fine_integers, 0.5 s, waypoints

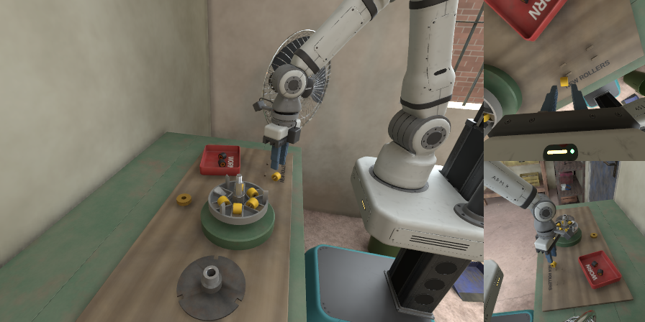R 432 128 71, 0 0 -100, -45 -89 0, 27. Camera 416 734 413, 17 -85 -50, -98 -22 3
43161,12828,7140,-30540,7252,-31,2656

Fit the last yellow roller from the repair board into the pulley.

43232,12855,3690,-30583,7056,-36,2656
